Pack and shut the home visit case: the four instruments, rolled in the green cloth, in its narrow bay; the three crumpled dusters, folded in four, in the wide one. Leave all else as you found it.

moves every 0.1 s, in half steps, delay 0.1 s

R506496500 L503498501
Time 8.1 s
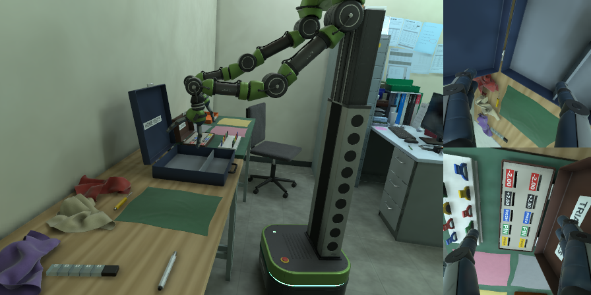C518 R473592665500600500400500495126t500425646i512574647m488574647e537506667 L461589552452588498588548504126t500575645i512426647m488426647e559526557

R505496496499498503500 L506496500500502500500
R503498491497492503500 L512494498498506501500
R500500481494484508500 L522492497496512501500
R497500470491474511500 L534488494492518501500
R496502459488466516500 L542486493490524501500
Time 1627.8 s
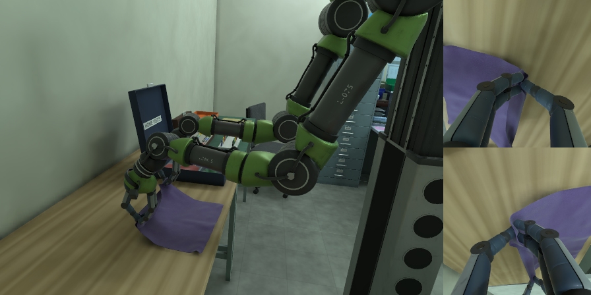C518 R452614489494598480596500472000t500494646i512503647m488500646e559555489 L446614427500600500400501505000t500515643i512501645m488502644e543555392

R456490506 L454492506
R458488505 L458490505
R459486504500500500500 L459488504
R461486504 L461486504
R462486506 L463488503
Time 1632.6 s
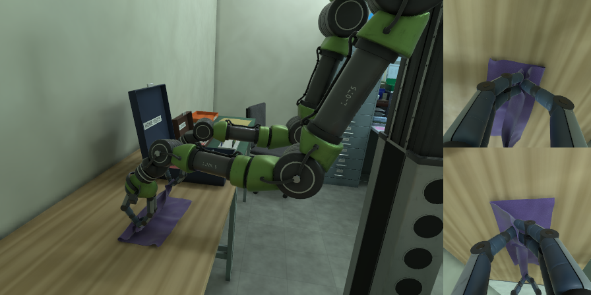C518 R460615487480597484595515474000t500494645i512503647m488500646e575560487 L447618426494600501401494510000t500515643i512501645m488502644e547556390

R522526495 L518522496
R518526496501500504500 L516520497
R514526498 L512520498
R512526498501500504500 L510518499
R510524497 L508518499
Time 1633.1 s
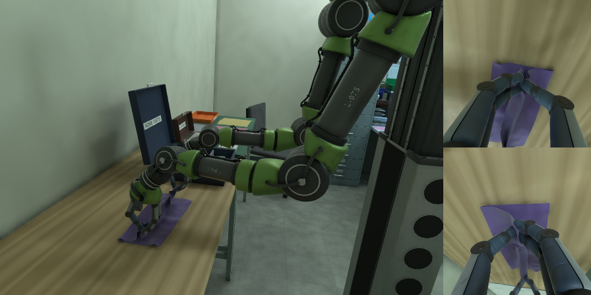C518 R463620487478596485595517474000t500494645i512503647m488500646e578560487 L450622426494600501401494510000t500515643i512501645m488502644e549557389

R510524497501500504500 L508516498
R510524497 L508516498
R510522499501500504500 L508516498
R510520499 L506514498
R508514499 L506510498
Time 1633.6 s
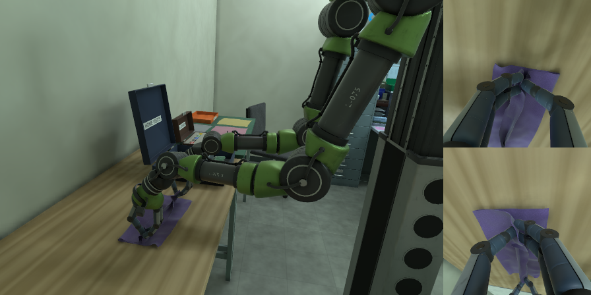C518 R465625486476596485595520474000t500494645i512503647m488500646e580561487 L451626426495600501401494510000t500515643i512501645m488502644e550557389

R506510498 L504506499
hold
hold
hold
hold
R504500501
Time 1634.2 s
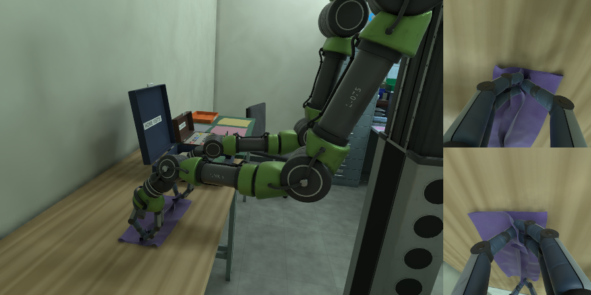C518 R466627486475596486594520474000t500494645i512503647m488500646e581561487 L451627426494600501401494510000t500515643i512501645m488502644e550557389

R508500499
R510500499
R510500499
hold
R504498499
hold
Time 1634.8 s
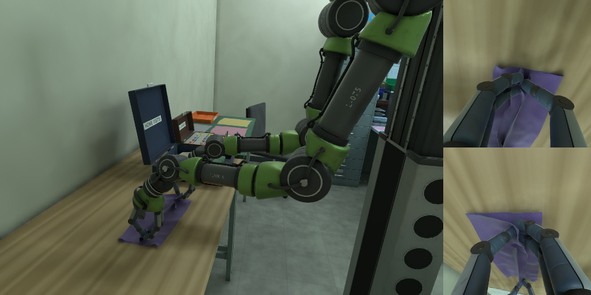C518 R467627486475596486594520474000t500494645i512503647m488500646e582561487 L451627426494600501401494510000t500515643i512501645m488502644e550557389

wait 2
Rt500527482i500478487m500480488 Lt500479489i500516490m500515491
Rt500510492i500495494m500497495 Lt500491496i500500497m500498498
Rt500487499i500516499m500516500 Lt500508501i500478501m500477502
Rt500478500i500518499m500522500 Lt500516503i500470502m500470503
Rt500475501i500526500m500523501 Lt500520504i500470502m500469503
Rt500483501i500518501m500519501 Lt500513502i500482501m500480501
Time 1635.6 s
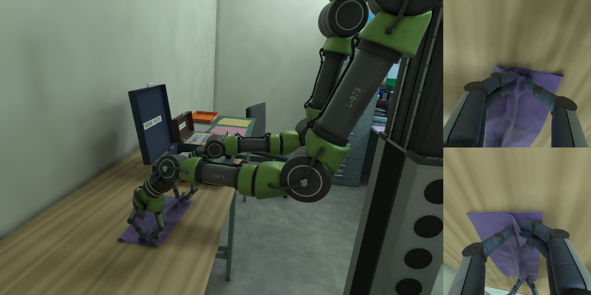C518 R467627486475596485594520474017t500481645i512515646m488515646e583561487 L451627426494600501401494510025t500523644i512481646m488481646e550557389

Rt500494501i500510501m500510501 Lt500505501i500493500m500492500
Ri500502501 Lm500499500
Lt500499500m500502500
Rt500501500
hold
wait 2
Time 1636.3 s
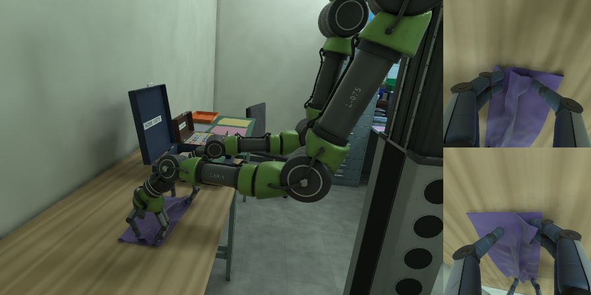C518 R467627486475596485594520474040t500471646i512528647m488528647e583561487 L451627426494600501401494510044t500531645i512470646m488470647e550557389

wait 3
R504496499 L504498499
R506496498 L506496500
R512494498 L508492499
R516492497 L510488499
R518490496 L512486498
R518488496 L514484498
R518484496 L514482498
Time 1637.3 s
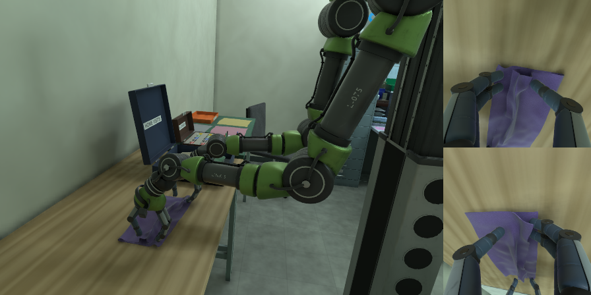C518 R469626486475596486594520474040t500471646i512528647m488528647e585561487 L453626425494600501401494510044t500531645i512470646m488470647e551558388

R520480498 L514480498
R522478497 L516478497
R522476495 L516476497
R522476495 L516474497
R522476495 L516474497
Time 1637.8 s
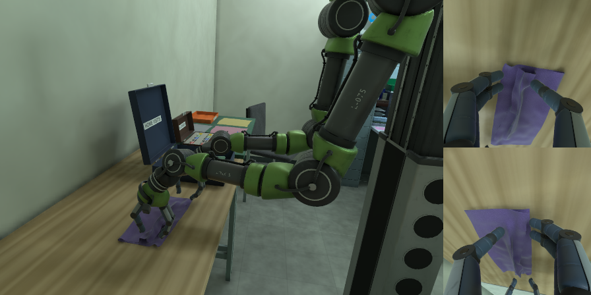C518 R473622485475596486594520474040t500471646i512528647m488528647e590561487 L456622425494600501401494510044t500531645i512470646m488470647e555559387

R520472498501502497500 L514470498500498500500
R519464500502506493500 L513466496499494498500
R516456503505508488500 L511458494499490496500
R516452505505512484500 L511454494500488494500
R516448505507512483500 L510450493499488492500
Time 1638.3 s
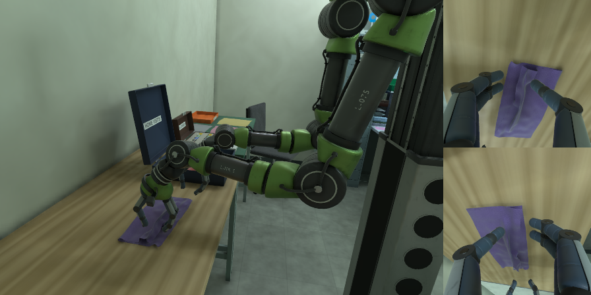C518 R477617485478597487594518472040t500471646i512528647m488528647e592561486 L458616424495600501400495508044t500531645i512470646m488470647e557559386

R516448505507514481500 L508450493499488492500
R514454504505512484500 L508456493499488492500
R509464503504508486500 L507466496500490494500
R507478502 L505480496
R504488501501502496500
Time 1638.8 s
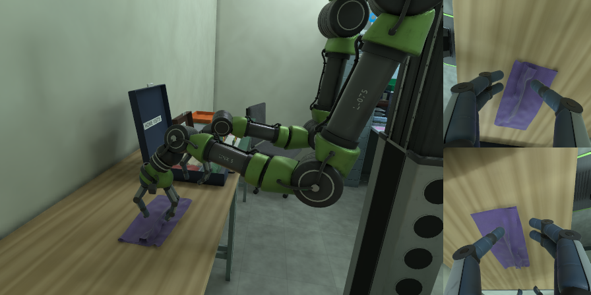C518 R479607486488599492593508465040t500471646i512528647m488528647e589561486 L460607423500600500400500500044t500531645i512470646m488470647e555559387

hold
hold
hold
R504500501 L501502502
R508500504502502499500 L497506503500502500500
R515502508501504497500 L489514506500504500500
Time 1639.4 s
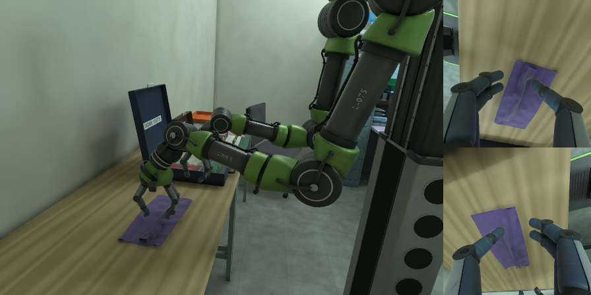C518 R480606486490599493593507464040t500471646i512528647m488528647e588561486 L460606423501600500400501498044t500531645i512470646m488470647e555559387

R523502514503506497500 L481522506500508500500
R529504518503506495500 L475530508500510500500
R534504521505508494500 L469534510500510500500
R534504523505508494500 L470538512499510498500
R536502522505508494500 L468538512500512500500
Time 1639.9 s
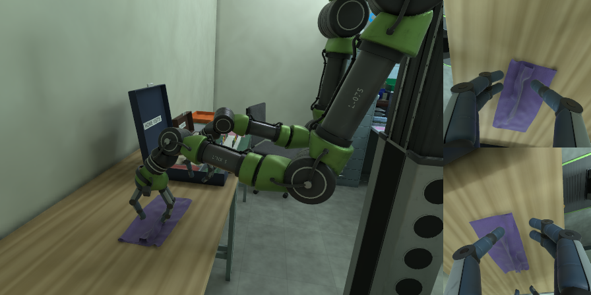C518 R484607489492600495592505461040t500471646i512528647m488528647e591561486 L456611424501600500400501503044t500531645i512470646m488470647e551558388

R537504524505508494500 L469540510500512500500
R537504524504508492500 L469540510500512500500
R536504522504508492500 L475544508500510500500
R536504522504508492500 L480544509500510500500
R534504521505508494500 L485544507
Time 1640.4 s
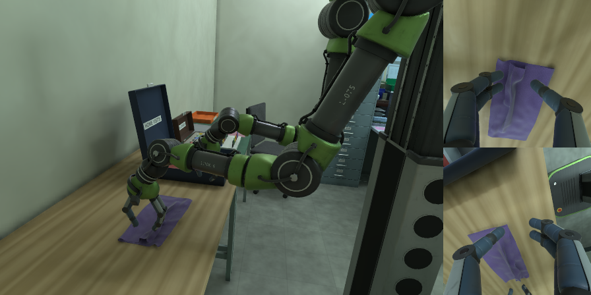C518 R491608494496600498590502456040t500471646i512528647m488528647e595561486 L449619427502600500401502511044t500531645i512470646m488470647e544555391

R531502519503508495500 L489540506501506502500
R523500514503506497500 L495532504
R518500509 L498522501
L498510501502502499500
R507500502
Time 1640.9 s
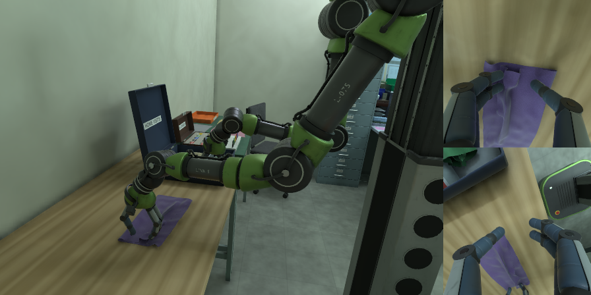C518 R496608498499600500587500451040t500471646i512528647m488528647e598561486 L447627428502600499401502515044t500531645i512470646m488470647e541554392

hold
hold
hold
L502500499
L504504499
L502506499
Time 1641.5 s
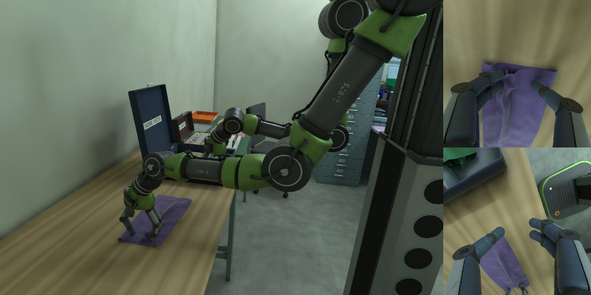C518 R497609498500600500587500451040t500471646i512528647m488528647e599561486 L446628428503600500401503516044t500531645i512470646m488470647e540554392

L502508499
L502508499
L502508499
L502506499
L502508499
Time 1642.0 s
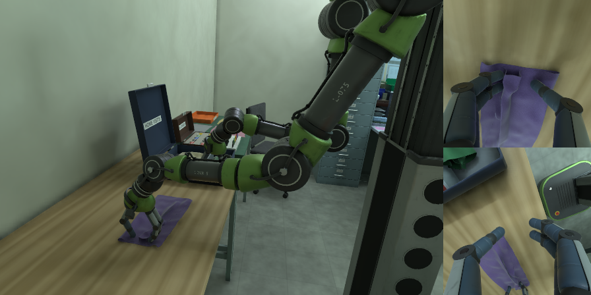C518 R497609498500600500587500451040t500471646i512528647m488528647e599561486 L446630428503600500401503516044t500531645i512470646m488470647e540553392

L502498499
hold
hold
Li500501500
hold
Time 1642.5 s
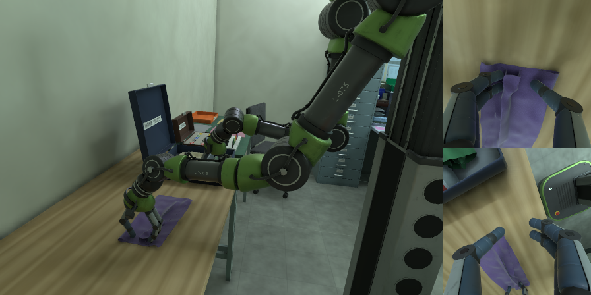C518 R497609498500600500587500451040t500471646i512528647m488528647e599561486 L446630428503600500401503516044t500531645i512470646m488470647e540553392

hold
Lt500501500
L502502499
hold
L502504499
L504506499
hold
hold
L502504499t500500501i500500501
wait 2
Lm500499500
hold
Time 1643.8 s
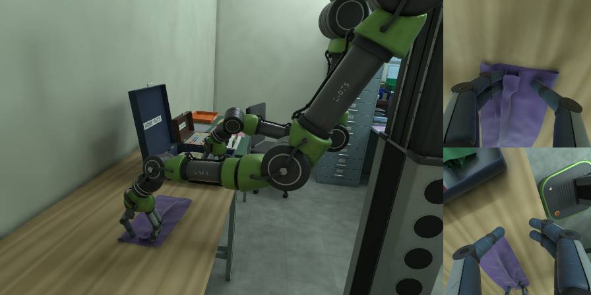C518 R497609498500600500587500451040t500471646i512528647m488528647e599561486 L446630428503600500401503516043t500531646i512470647m488470646e540553392

hold
Lt500502500i500486500m500486500
Li500477501m500478501
Li500477500m500478500
L504504499500500500500i500479499m500481499
Li500483499m500486499
Li500487499m500489500
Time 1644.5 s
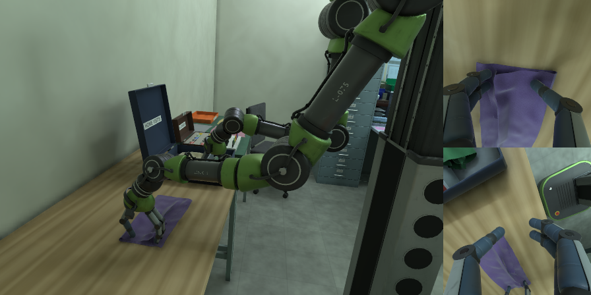C518 R497609498500600500587500451040t500471646i512528647m488528647e599561486 L446630428502600500401502516069t500531646i512445647m488444647e540553392

Li500491500m500492500
L504504499
hold
Lt500501500
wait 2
L502498499500500500500
L504496499
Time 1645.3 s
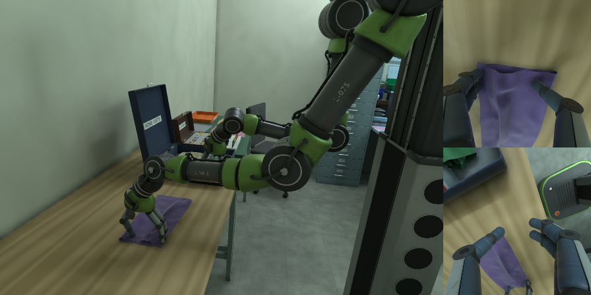C518 R497609498500600500587500451040t500471646i512528647m488528647e599561486 L446630428502600500401502516078t500531645i512436647m488436647e540553392

L504490499
L504482499
L502474499500498500500
L503470501
L501476502
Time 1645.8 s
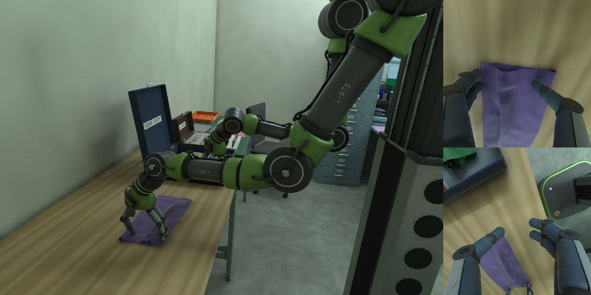C518 R497609498500600500587500451040t500471646i512528647m488528647e599561486 L447627428502600500401502515079t500532645i512436647m488436647e541554392

L503486501
hold
hold
hold
L504490505500492500500t500521500i500512500m500512500
L506480511500482500500t500529500i500504500m500503500
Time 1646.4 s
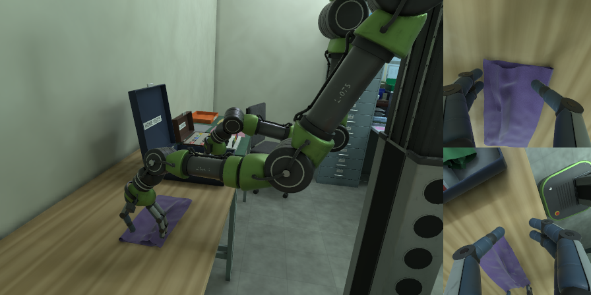C518 R497609498500600500587500451040t500471646i512528647m488528647e599561486 L447625428502600500401502515079t500532646i512436647m488436647e542554392

L509474520502472499500t500534500i500494500m500493500
L508472527503466501500t500523499
L510474531503460501500
L512476532501458502500
L512476532500456500500
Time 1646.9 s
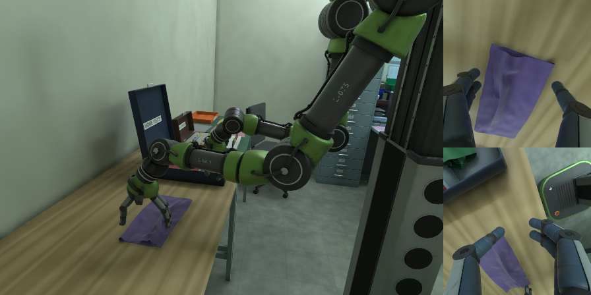C518 R497609498500600500587500451040t500471646i512528647m488528647e599561486 L448620433502600502400502494120t500569646i512432647m488431647e542554394

L513476534502456499500
L513476534502458499500
L512476532503458501500
L512476532501458502500
L512480532501456502500
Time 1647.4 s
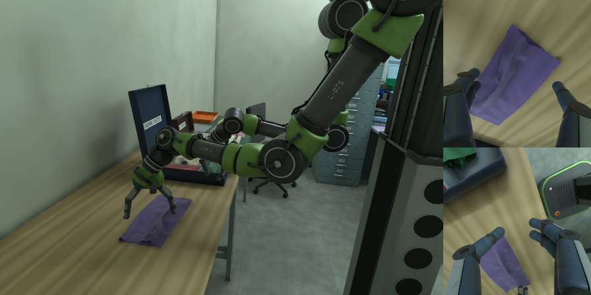C518 R497609498500600500587500451040t500471646i512528647m488528647e599561486 L450616440500600503406502465121t500570645i512431647m488431647e540552399

L512486532501456502500
L510492532500456500500
L512500530500458500500
L510506531500458500500
L512508530500458500500
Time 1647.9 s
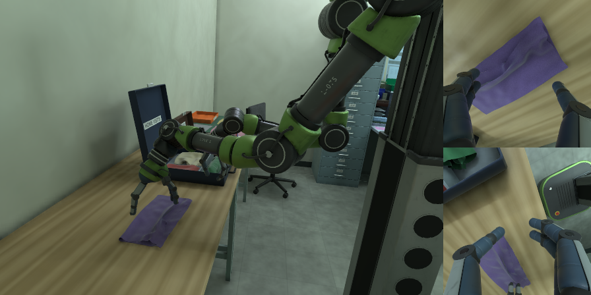C518 R497609498500600500587500451040t500471646i512528647m488528647e599561486 L452614446499600503421501438121t500570645i512431647m488431647e537549404

L510508531501456502500
L510508531501456502500
L510510531501456502500
L510510531502458499500
L511510528502458499500
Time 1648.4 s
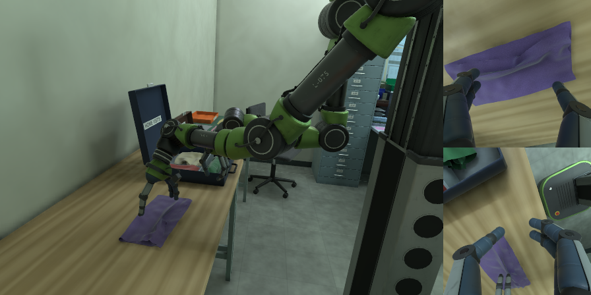C518 R497609498500600500587500451040t500471646i512528647m488528647e599561486 L454616453497600503444500417121t500570645i512431647m488431647e532544412

L510510531502458499500
L510508531500458500500
L509508529500460500500
L510506524500464500500
L507504517500474500500
